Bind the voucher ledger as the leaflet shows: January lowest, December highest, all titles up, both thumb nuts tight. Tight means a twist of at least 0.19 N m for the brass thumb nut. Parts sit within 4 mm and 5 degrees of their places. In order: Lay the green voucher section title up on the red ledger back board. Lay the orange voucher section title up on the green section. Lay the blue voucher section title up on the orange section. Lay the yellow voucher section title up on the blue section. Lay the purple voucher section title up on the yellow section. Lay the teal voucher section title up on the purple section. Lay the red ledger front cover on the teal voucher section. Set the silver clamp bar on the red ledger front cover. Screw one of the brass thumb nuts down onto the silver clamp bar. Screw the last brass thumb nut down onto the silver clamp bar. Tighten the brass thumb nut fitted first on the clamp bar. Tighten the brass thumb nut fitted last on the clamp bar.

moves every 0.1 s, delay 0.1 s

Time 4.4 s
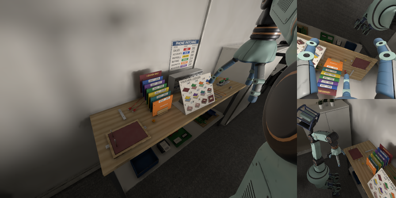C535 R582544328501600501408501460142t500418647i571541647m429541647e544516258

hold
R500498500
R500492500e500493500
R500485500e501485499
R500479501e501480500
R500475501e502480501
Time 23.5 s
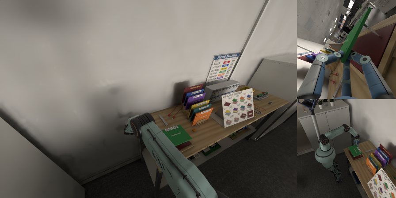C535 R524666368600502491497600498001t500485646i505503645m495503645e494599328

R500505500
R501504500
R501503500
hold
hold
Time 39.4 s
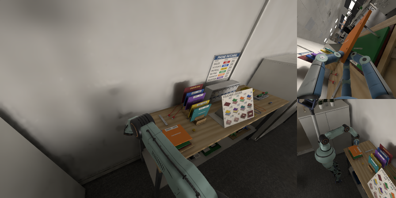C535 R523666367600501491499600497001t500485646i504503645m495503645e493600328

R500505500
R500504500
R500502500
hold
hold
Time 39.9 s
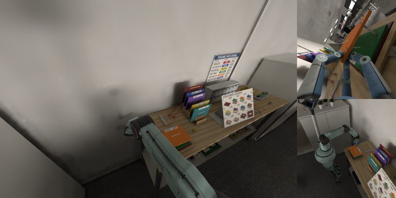C535 R523668367600501491499600497001t500485646i504503645m495503645e493602328

R500504500
R501509500500500500500
R501512500
R500511500
R500511500501500504500
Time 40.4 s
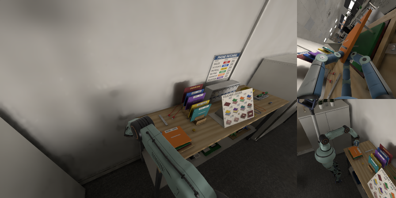C535 R523672367600501491498600497001t500485646i504503645m495503645e493606328

R500510500501500508500
R500507500501500508500
R500504500501500506500
hold
R500500500500500501500
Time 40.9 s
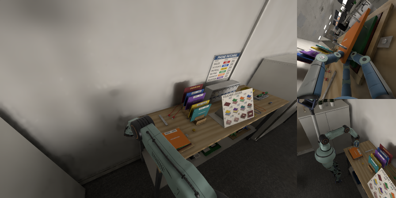C535 R523676367599513491487599499001t500485646i505503645m495503645e493602328

hold
hold
R500500500500500501500t500516491i480489485m519489485
Rt500499500i499500500m501500500
R499500501t500498500i502501500m498501500
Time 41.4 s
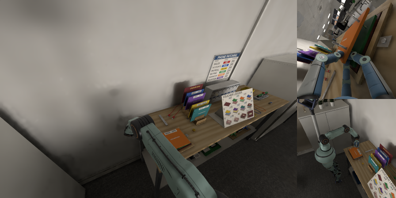C535 R523676367599514491486599499003t500484646i505503646m494503646e493601328

R496500501500499501500t500496500i503502500m497502500
R489499503500497503500t500495500i509504500m492504500
R482498506500495505500t500495500i509505500m492504500
R477494508500493507500t500499500i509505500m491504500
R477486507500491509500t500503500i507503499m495503500
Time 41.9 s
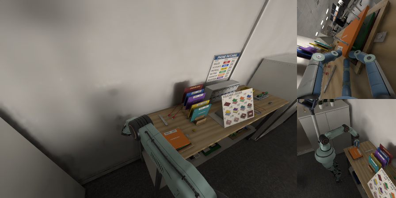C535 R516675370598521498479598497022t500478646i515510646m486508646e490599326

R483470505500490510500i503501500m498501501
R492455502500490511500i500499501
R499448504501490512500i498499501
R504449508504492512500
R511458513509497511500
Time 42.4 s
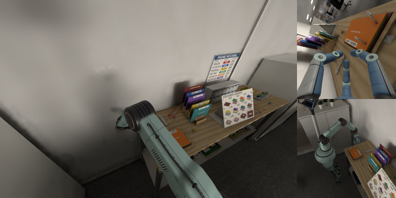C535 R512653374590541517460591494022t500481646i517510647m483509647e494566317

R517468518513501510500
R520477522515503509500
R521482522515504508500
R521483521515505508500
R521483521515505508500
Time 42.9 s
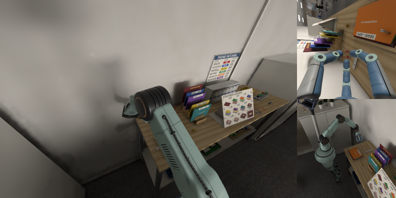C535 R522640385583550525445581520022t500481646i516509647m483509647e506552315

R522482521516505508500
R522482521516505508500
R522483521516504508500
R521484521515504508500
R522483521516505508500
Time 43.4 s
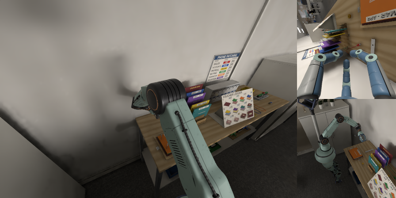C535 R534631397577554533437561547022t500481646i516509647m483509647e516545314

R521483521516505508500
R521483521515504507500
R521484520515504507500
R521483521516504508500
R522483521516504508500
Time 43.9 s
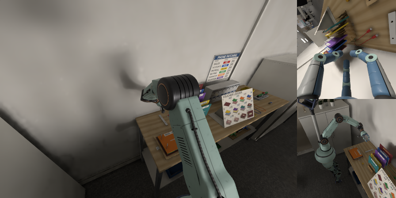C535 R546621409572555542435534568022t500481646i516509647m483509647e524541313

R521484521515505508500
R521483521515505508500
R522483521516504508500
R522484521515504507500
R526487522515504507500
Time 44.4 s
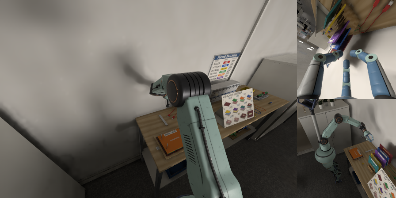C535 R558612421569552551439503579022t500481646i516509647m483509647e531540314

R531493523513504507500
R534503522508502504500
R535511519504501502500
R530513514
R521510509
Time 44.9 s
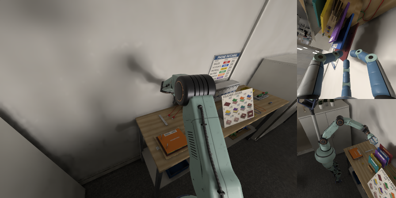C535 R575614431567550555443488581022t500481646i516509647m483509647e539545320

R511506505
R504502502
R501500500
hold
hold
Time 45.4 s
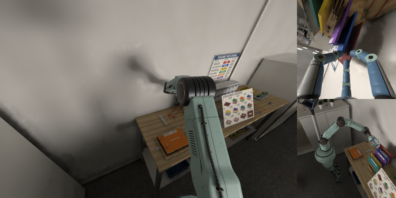C535 R578615433567550555443488581022t500481646i516509647m483509647e540546321

hold
R507503503501500499500
R514506507
R516507508
R515507507500499499500
R513506506
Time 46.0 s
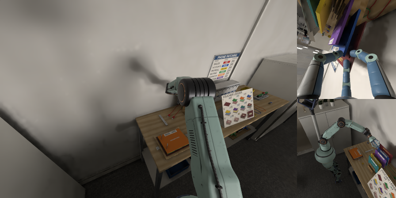C535 R584618436568549555442488581022t500481646i516509647m483509647e543549324

R512505505
R508503503
hold
R500500500
hold
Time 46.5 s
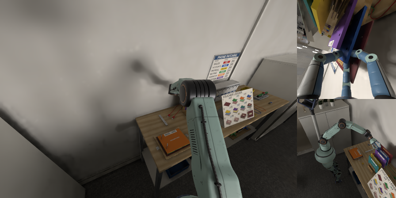C535 R588619437567548556442488580022t500481646i516509647m483509647e545551325

Rt500504501i495497500m505497500
hold
Rt500504500m506497499
Rt500503500i495497500m506497500
Rt500501499i495497499m506497499
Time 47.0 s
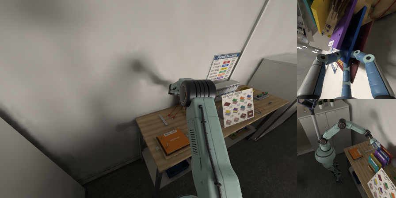C535 R588620437567548556442488580012t500485647i512507647m489507647e545551325

Ri494497499m505496499
Ri494496499m506496499
hold
Rt500507497i493495495m508495495
Rt500519490i479487483m522487482
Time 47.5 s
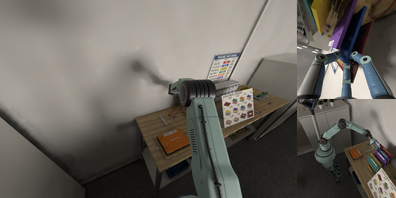C535 R588620437567548556442488580006t500483647i507505647m494504648e545551325

Rt500529481i468481468m532481467
Rt500531478i466480464m534479463
R499498500500500501500t500530479i466480465m533480464
R499491500498500505500t500530480i467480466m533480465
R499483499496500509500t500529481
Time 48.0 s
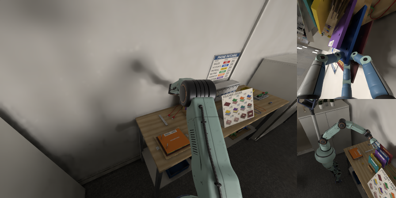C535 R588618437566551555442487581001t500486645i505504645m496504646e545550324

R497477498494500513500
R495474497493500516500
R493474497493500517500
R492475497493500517500
R492477497493500517500
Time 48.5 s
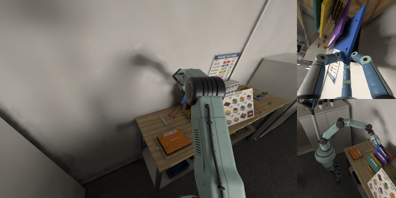C535 R585606436549573547448482583001t500486645i505504645m496504646e549546321

R491478497492500517500
R490480496492499516500
R486481495492499517500
R479480491492500516500
R471481488492501514500
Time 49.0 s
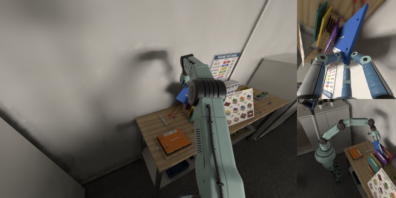C535 R576595432523591535453479586001t500486645i505504645m496504646e553551325

R462482484492501512500
R456486482493500509500
R454488480493501507500
R454490478493501506500
R457496475490499503500
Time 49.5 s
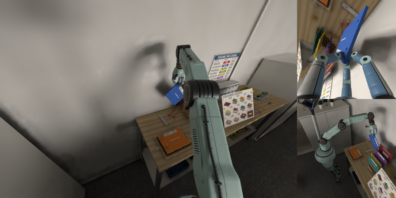C535 R553587422508597523457482589001t500486645i505503645m496504645e547550325

R463502471488497501500
R471508471487493499500t500530480
R481511473486490497500
R487514476486489495500
R490515479487488494500
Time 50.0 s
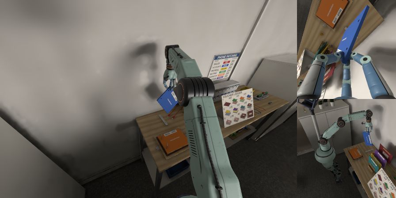C535 R539591407510600501445505583001t500486645i505503645m496504645e539548322

R490515480488487493500
R491515481489488493500
R492515482489488492500
R493515482490488491500
R493516482490488490500
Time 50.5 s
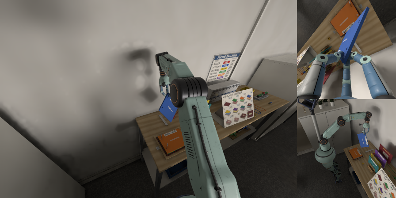C535 R534600396526595485429529564001t500486646i505503645m496503645e533547321

R493515483491488490500
R492517484491488490500
R492517484491489489500
R491518485491490488500
R490518486492490487500
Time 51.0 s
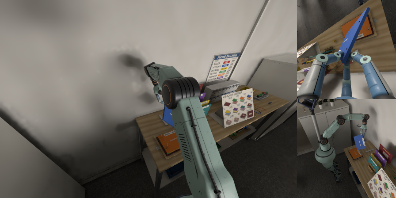C535 R531610387548585478426553541001t500486646i505503645m496503645e525547319

R490518486492491486500
R490519486492491486500
R490519486493491486500
R490518487494491485500
R490519487494491485500
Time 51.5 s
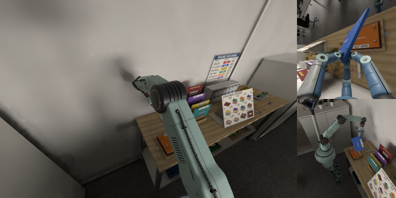C535 R526620380573565478438576520001t500486646i505503645m496503645e515552319

R491520488495492485500
R492522488495492484500
R492523489495492483500
R493524490496493483500
R494527491496494483500
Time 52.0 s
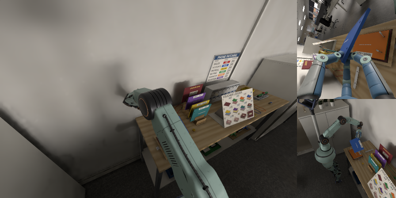C535 R522631374591539486462592505001t500485646i505503645m496503645e504561321

R496530493497495483500
R497535495497495482500
R499540497498497483500
R500544498499498484500
R501538499499498488500m533480466
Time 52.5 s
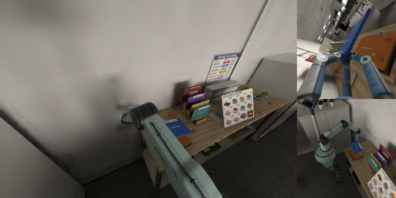C535 R521651372599508491492600499001t500485646i505503645m496503645e495586326

R501526499499499492500
R501513499
R500505500
hold
R500500500500500499500
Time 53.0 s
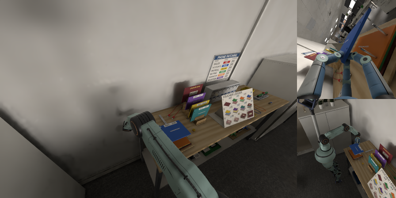C535 R521658372600501492498600499001t500485646i505503645m496503645e494595328

hold
hold
R502505496
R504510491501500499500
R505512490
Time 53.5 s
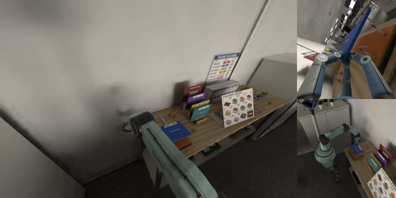C535 R522660370600501492499600499001t500485646i505503645m496503645e494596328

R505510491501501499500
R503506495
hold
hold
hold
